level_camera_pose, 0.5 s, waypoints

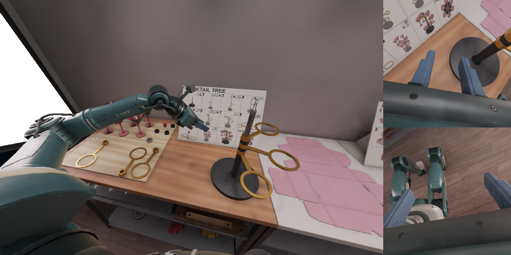R 305 190 -26, 0 100 0, 90 0 -43, 110. L 46 283 429, 70 66 26, 35 0 -94, 38. Base. Head 25 34. Camera 496, 0 56 83, 100 0 0
R576547243500600500590500457110 L512571357570566526535500406038 B500500500 E500500

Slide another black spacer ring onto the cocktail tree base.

L478591389554566552569500427038
